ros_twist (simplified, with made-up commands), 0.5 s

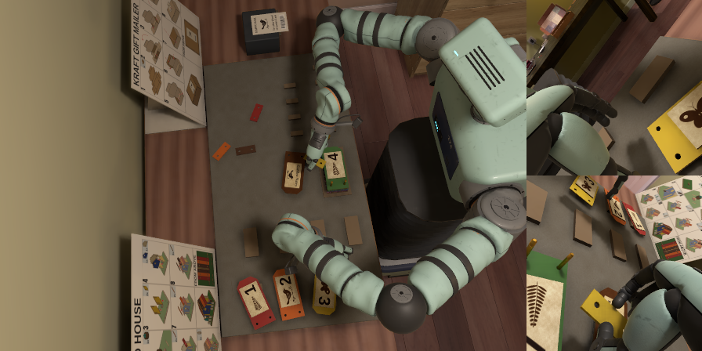R 420 -39 84, 1 1 -100, 58 81 1, 11, tips 14 22 91, 15 55 92, 5 38 53. L 422 225 78, -2 0 -100, 99 -17 -2, 70, tips 13 2 104, 18 -81 105, 3 -80 105. Base. Camera 561 431 1248, 1 -36 -93, -99 11 -5

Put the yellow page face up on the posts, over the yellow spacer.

right_twist: {linear: {x: -0.101, y: 0.113, z: 0.001}, angular: {x: 0.00, y: 0.01, z: 1.05}}
right_gripper: {position: 0.000}
right_thumb: {thumb_x: 0.000, thumb_y: 0.000, thumb_z: 0.000}
right_index: {index_x: 0.000, index_y: 0.000, index_z: 0.000}
right_middle: {middle_x: 0.000, middle_y: 0.000, middle_z: 0.000}
left_twist: {linear: {x: 0.031, y: 0.137, z: -0.050}, angular: {x: 0.01, y: 0.01, z: -0.09}}
left_gripper: {position: 0.070}
left_thumb: {thumb_x: 0.000, thumb_y: 0.000, thumb_z: 0.000}
left_index: {index_x: 0.000, index_y: 0.000, index_z: 0.000}
left_middle: {middle_x: 0.000, middle_y: 0.000, middle_z: 0.000}
cmd_vel: {linear: {x: 0.000, y: 0.000}, angular: {z: 0.000}}
